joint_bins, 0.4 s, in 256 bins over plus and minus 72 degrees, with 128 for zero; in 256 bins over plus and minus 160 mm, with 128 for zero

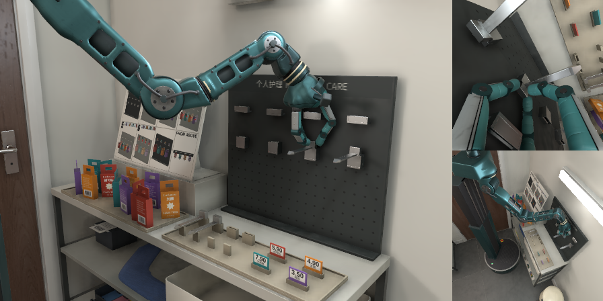R joints 0 38 84 -12 -75 -152, 664 -1 254, 19 11 -98, -89 44 -12, 21, tips 0 -24 151, 8 5 145, -20 11 151. Torso joints 840. Base. Camera 265 -838 427, 22 95 -21, 97 -23 0

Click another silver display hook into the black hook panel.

130 125 138 130 122 125 48 128 128 128 135 132 132 127 129 129 128 128 128 128
